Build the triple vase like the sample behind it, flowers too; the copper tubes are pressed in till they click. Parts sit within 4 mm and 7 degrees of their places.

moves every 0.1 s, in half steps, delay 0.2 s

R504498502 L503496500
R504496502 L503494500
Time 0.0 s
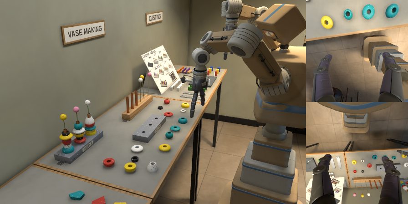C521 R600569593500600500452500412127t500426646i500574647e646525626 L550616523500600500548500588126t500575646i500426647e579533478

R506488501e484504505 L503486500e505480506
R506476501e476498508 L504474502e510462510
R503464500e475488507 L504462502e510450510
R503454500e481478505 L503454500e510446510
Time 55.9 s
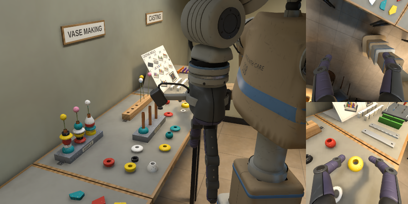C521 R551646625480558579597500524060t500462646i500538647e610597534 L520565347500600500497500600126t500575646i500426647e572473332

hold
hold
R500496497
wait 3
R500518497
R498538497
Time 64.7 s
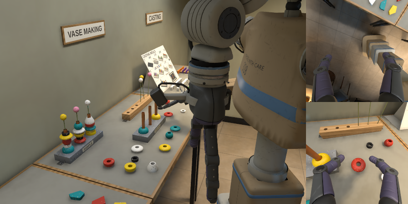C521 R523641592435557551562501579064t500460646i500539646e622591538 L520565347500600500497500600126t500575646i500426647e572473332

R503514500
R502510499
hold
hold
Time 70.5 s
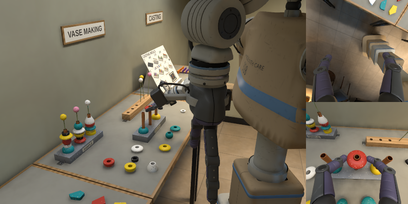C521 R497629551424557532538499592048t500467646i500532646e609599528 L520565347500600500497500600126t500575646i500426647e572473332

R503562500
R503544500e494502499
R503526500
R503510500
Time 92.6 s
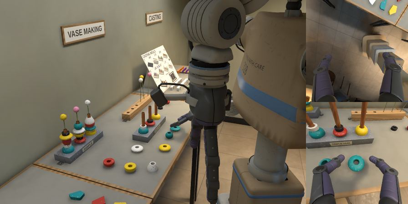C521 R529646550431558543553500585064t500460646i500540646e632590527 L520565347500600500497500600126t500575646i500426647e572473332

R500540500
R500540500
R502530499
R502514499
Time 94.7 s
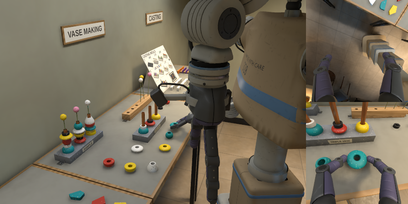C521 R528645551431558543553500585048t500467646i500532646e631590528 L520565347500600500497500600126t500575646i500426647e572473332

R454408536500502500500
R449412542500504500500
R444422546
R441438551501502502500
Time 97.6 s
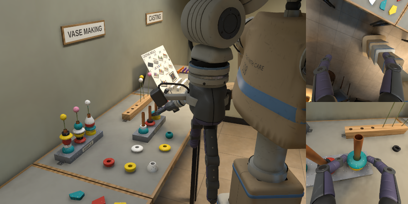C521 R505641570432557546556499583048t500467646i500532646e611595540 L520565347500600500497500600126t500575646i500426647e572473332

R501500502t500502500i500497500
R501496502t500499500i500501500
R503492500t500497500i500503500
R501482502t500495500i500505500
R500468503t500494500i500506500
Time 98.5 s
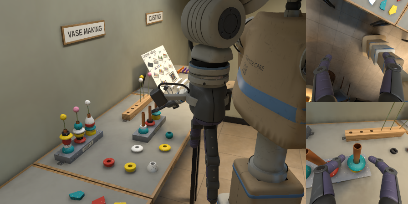C521 R504630572433557547557499582061t500461646i500538646e610593543 L520565347500600500497500600126t500575646i500426647e572473332

R498414570498520501500e474494522
R508430585500520500500e476498511
R521458598500522500500e482504499
R530486603500524500500e486504498
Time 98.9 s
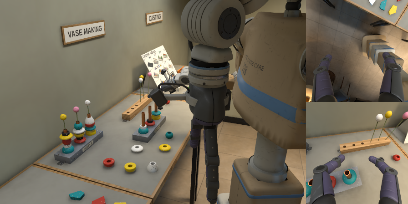C521 R503613586439557555567500574062t500461646i500538646e605592548 L520565347500600500497500600126t500575646i500426647e572473332

R535512604500524500500e491498505
R537530600500524500500e496494511
R540546593500522500500e497494512
R539554586501522502500e494494512
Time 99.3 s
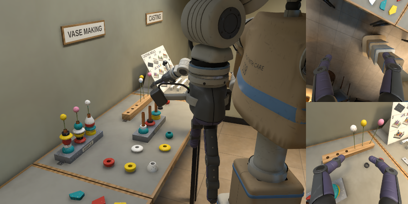C521 R510615608450558564579500562062t500461646i500538646e603592548 L520565347500600500497500600126t500575646i500426647e572473332

R540562583501522502500e487496510
R539568579502520499500e480496510
R538574572502518499500e473498508
R535574564502514499500e469498506
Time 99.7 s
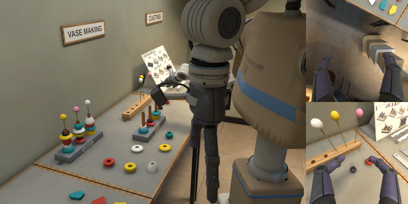C521 R517626624458557570586501551062t500461646i500538646e601591550 L520565347500600500497500600126t500575646i500426647e572473332

R526562546500508500500e472498507
R516546531500504500500
R508532517
R505522506
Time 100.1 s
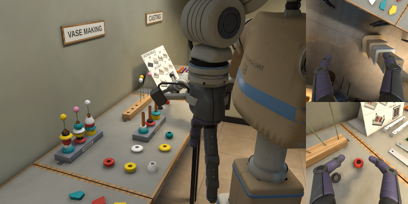C521 R523642636465558573590500543062t500461646i500538646e595591552 L520565347500600500497500600126t500575646i500426647e572473332

R503512500
R503508500
R502502499
hold
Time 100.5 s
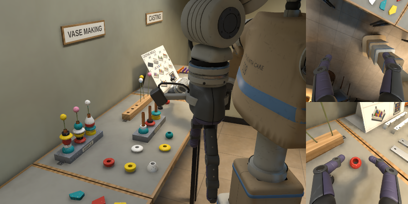C521 R524646638465558574590500543062t500461646i500538646e593591552 L520565347500600500497500600126t500575646i500426647e572473332

hold
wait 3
R500496497
hold
hold
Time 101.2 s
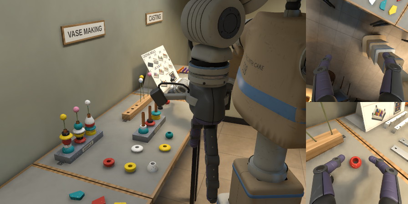C521 R524646637465558574590500543062t500461646i500538646e593591552 L520565347500600500497500600126t500575646i500426647e572473332

hold
R499514496
R498530494
R499532496
R500522497
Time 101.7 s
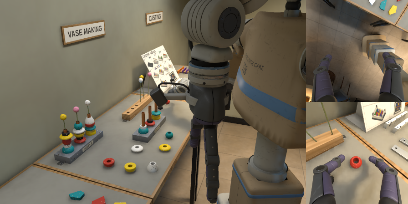C521 R523649637465558574590500543062t500461646i500538646e591592551 L520565347500600500497500600126t500575646i500426647e572473332

R500512497
R502502499501500502500
hold
hold
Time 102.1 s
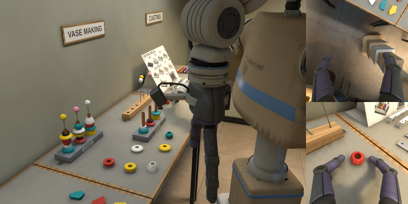C521 R523653637465557574590500543062t500461646i500538646e588592550 L520565347500600500497500600126t500575646i500426647e572473332

Rt500506500i500494500
Rt500512500i500488500
Rt500512500i500488500
Rt500512500i500488500
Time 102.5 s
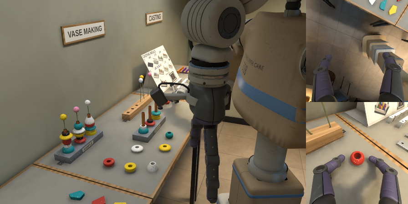C521 R523653637465557574590500543057t500463646i500536647e589592550 L520565347500600500497500600126t500575646i500426647e572473332

Rt500501500i500498500
Rt500505499i500493499
Rt500507498i500488497
Rt500508498
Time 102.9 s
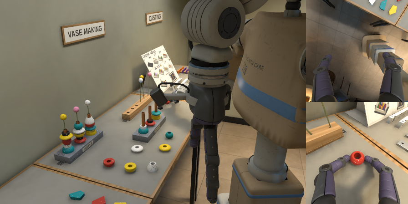C521 R523653637465557574590500543037t500473646i500527647e589592550 L520565347500600500497500600126t500575646i500426647e572473332

Rt500509498i500488497
hold
hold
hold
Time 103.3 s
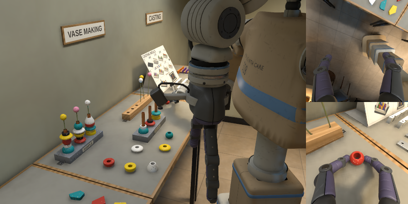C521 R523653637465557574590500543033t500475646i500525647e589592550 L520565347500600500497500600126t500575646i500426647e572473332

R502492496
R500468490
R497442480500498500500e540500502
R488422456500490500500
R482416431500482500500
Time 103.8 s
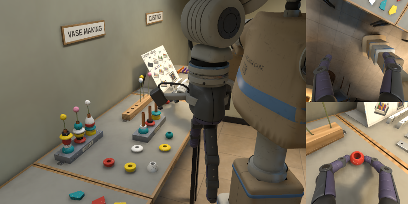C521 R522649636465557574590500543033t500475646i500525647e593592550 L520565347500600500497500600126t500575646i500426647e572473332

R478422413500478500500
R476430407500476500500e547498489
R473438400500472500500e544496491
R473446400500468500500e535496490
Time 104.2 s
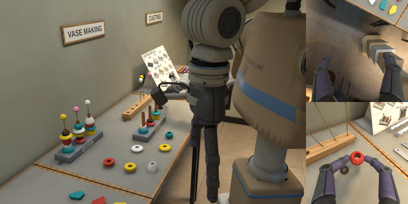C521 R518634621456557569584500554033t500475646i500525647e604592548 L520564347500600500497500600126t500575646i500426647e572473332

R472450395500466500500e530498489
R472452395500466500500e522498493
R469456392500466500500e514500495
R469460392500466500500e508500497
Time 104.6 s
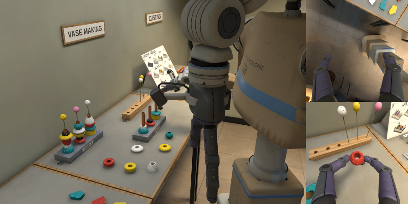C521 R512623600442557558570500571033t500475646i500525647e611592546 L520565347500600500497500600126t500575646i500426647e572473332

R468466391498466501500e501498502
R468470391498466501500
R468472391500466500500
R467474386500466500500
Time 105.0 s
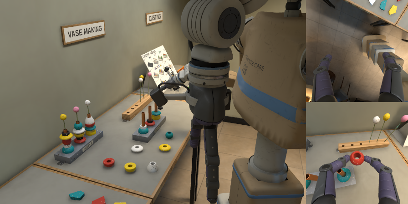C521 R504614575429557541550499587033t500475646i500525647e612592545 L520565347500600500497500600126t500575646i500426647e572473332

R467480386498468501500
R467488386498472501500e467514487
R467498386500474500500e465524469
R468506393500478500500
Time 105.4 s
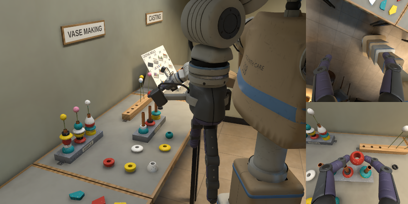C521 R496611551422557525530499595033t500475646i500525647e607594544 L520565347500600500497500600126t500575646i500426647e572473332

R475516416498486501500
R485524441
R494526466
R499522486
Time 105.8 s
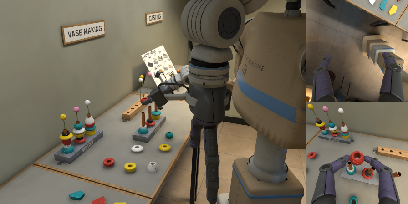C521 R491613535420558516520500598033t500475646i500525647e602600532 L520565347500600500497500600126t500575646i500426647e572473332

R500516497
R503510500
hold
hold
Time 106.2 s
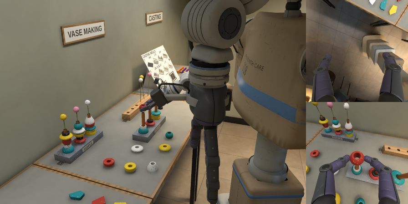C521 R490618531420557516520500598033t500475646i500525647e602601529 L520565347500600500497500600126t500575646i500426647e572473332

R501498502
hold
hold
R500502503
R501508504498500501500
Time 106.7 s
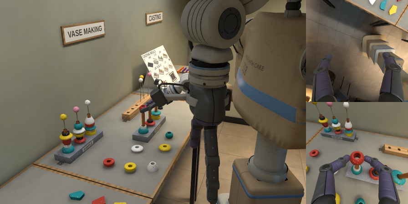C521 R490618531420557516520500598033t500475646i500525647e602601529 L520565347500600500497500600126t500575646i500426647e572473332

R501514504
R502520503
R501534502
R503548500
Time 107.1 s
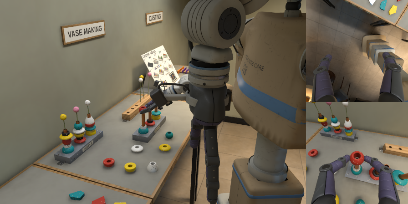C521 R489621532419557516520501598033t500475646i500525647e603601529 L520565347500600500497500600126t500575646i500426647e572473332

R503558500
R503558500
R503544500
R503528500
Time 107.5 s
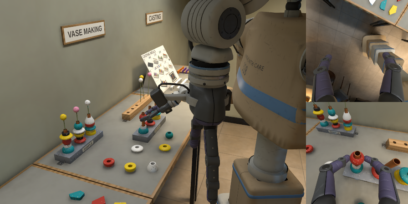C521 R489633532419557516520501598033t500475646i500525647e605601527 L520565347500600500497500600126t500575646i500426647e572473332

R503512500
hold
hold
hold
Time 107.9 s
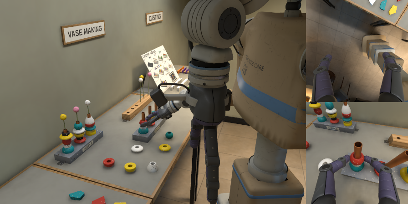C521 R490637532419557516520501598033t500475646i500525647e605601526 L520565347500600500497500600126t500575646i500426647e572473332

hold
hold
R502498503
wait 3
R501498502t500504499i500494499
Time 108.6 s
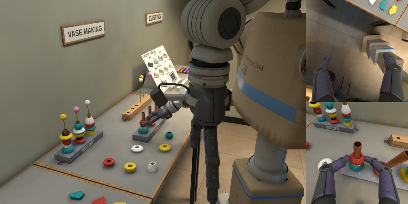C521 R490637532419557516520501598034t500475646i500525647e605601526 L520565347500600500497500600126t500575646i500426647e572473332

R501500502t500499500i500499500
R501496502t500498500i500502500
R503492500t500496500i500504500e499498508
R500484500t500490500i500511500
R497474500t500490500
R489458499500498500500t500493500
R482444496500496500500i500503500
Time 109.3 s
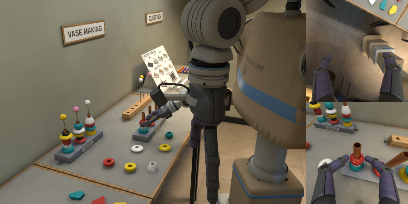C521 R489635532419557516520501598047t500468646i500531647e604601527 L520565347500600500497500600126t500575646i500426647e572473332

R471428485500492500500
R466416466500488500500
R470426442500484500500e450504501
R477444419500482500500e454504490
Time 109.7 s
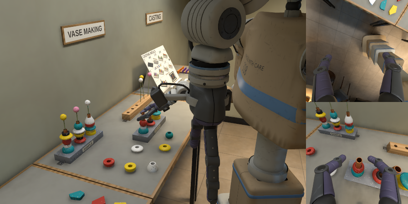C521 R484623530419557513516500599056t500463646i500536647e597601529 L520565347500600500497500600126t500575646i500426647e572473332

R486474404500480500500e466506479
R496498397500480500500e478506472
R502516392500480500500e487506470
R504528398500480500500e492504471
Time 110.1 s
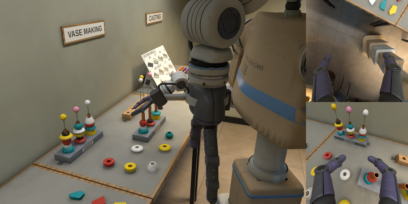C521 R480614513418557502503500600056t500463646i500536647e590602526 L520565347500600500497500600126t500575646i500426647e572473332

R505542399500478500500e498506468
R507550405500478500500e499506470
R508556410500480500500e498504471
R505562412498482501500e494502469
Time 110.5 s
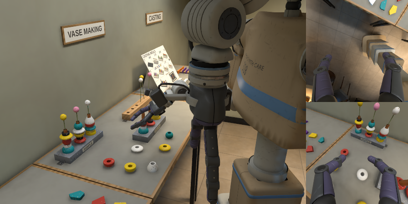C521 R480623489419558489487500599056t500463646i500536647e589603520 L520565347500600500497500600126t500575646i500426647e572473332

R498566426498486501500e488500471
R495568438500488500500
R492560458500492500500
R493546475
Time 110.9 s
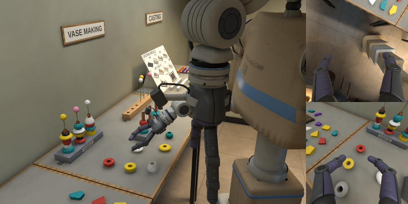C521 R479635474420557482477499597056t500463646i500536647e587603513 L520565347500600500497500600126t500575646i500426647e572473332

R494530489
R498522497
R500512503
R500506503
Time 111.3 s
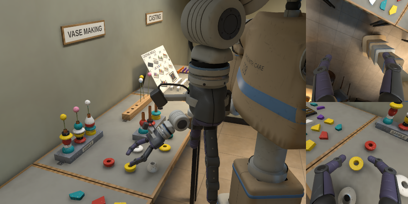C521 R478644468421557480475499597056t500463646i500536647e585603510 L520565347500600500497500600126t500575646i500426647e572473332

hold
R501500502
hold
hold
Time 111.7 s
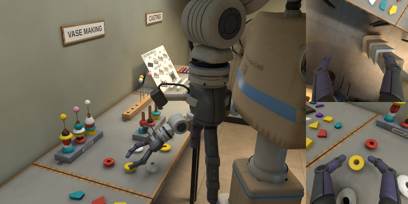C521 R477646468421557480475499597056t500463646i500536647e584603510 L520565347500600500497500600126t500575646i500426647e572473332

R506514501
R508528501
R507532502
R504522502
hold
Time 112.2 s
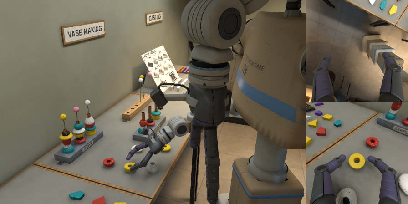C521 R478650468421557480475499597056t500463646i500536647e585603510 L520565347500600500497500600126t500575646i500426647e572473332

R501502502
R501498502
hold
Rt500506500i500494500
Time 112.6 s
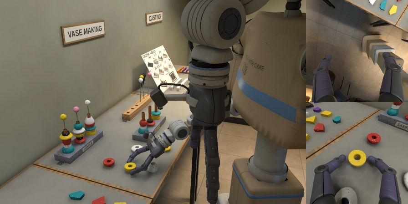C521 R478653468421557480475500597056t500463646i500536647e584603509 L520565347500600500497500600126t500575646i500426647e572473332

Rt500502500i500498500
Rt500505499i500492499
Rt500505500i500495500
Ri500495500
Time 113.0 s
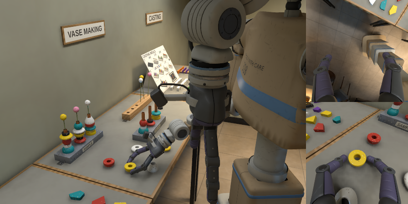C521 R478653468421557480475500597050t500467646i500532647e584603509 L520565347500600500497500600126t500575646i500426647e572473332

Rt500504500i500495500
Rt500502499i500496499
Rt500505499i500491498
Rt500507498i500488497
hold
Rt500509498i500488497
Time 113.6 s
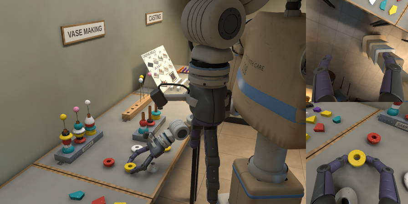C521 R478653468421557480475500597041t500471646i500528647e584603509 L520565347500600500497500600126t500575646i500426647e572473332

hold
R502492503t500508498
R504470512
R506444524500502500500
R512428549500508500500e522502531
R518420572500516500500e528500536
R522422587498522501500e530500532
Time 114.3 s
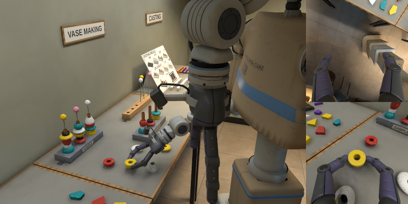C521 R479646471421558480476499597041t500471646i500528647e587603513 L520565347500600500497500600126t500575646i500426647e572473332

R523428594498526501500
R522438597500528500500
R523440601500528500500
R523444604500530500500
